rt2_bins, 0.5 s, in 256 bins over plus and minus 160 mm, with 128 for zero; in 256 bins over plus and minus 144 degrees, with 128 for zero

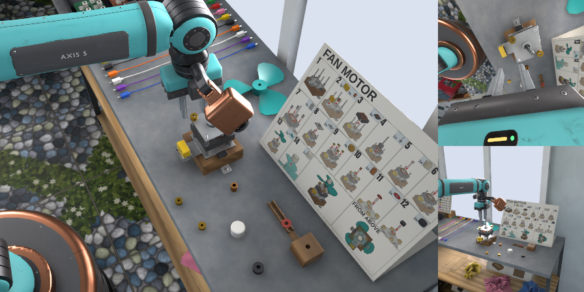R 630 93 206, 0 0 -100, 99 14 0, 32. Camera 542 -517 926, 13 57 -81, 97 -23 0

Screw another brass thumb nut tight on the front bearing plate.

0 119 59 60 128 128 164 181
